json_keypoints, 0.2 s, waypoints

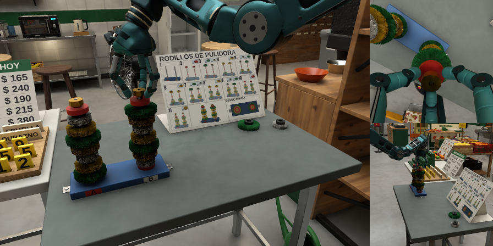R 644 61 249, 0 0 -100, -45 -89 0, 39, tips 0 -28 152, 24 14 152, -24 14 152. Base. Camera 150 472 452, 58 -69 -42, -77 -64 -2
{"arm": {"points": [644.1, 60.5, 369.4, 657.0, 87.3, 249.5, 630.7, 34.9, 249.3], "thumb": [0.0, -27.5, 152.4], "index": [23.9, 13.8, 152.0], "middle": [-23.9, 13.8, 152.5]}, "base": [0.0, 0.0, 0.000]}

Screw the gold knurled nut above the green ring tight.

{"arm": {"points": [644.3, 60.7, 368.9, 657.3, 87.4, 249.0, 631.0, 35.1, 248.8], "thumb": [0.0, -27.0, 152.3], "index": [23.9, 14.1, 152.0], "middle": [-23.6, 13.3, 152.4]}, "base": [0.6, 0.0, 0.000]}
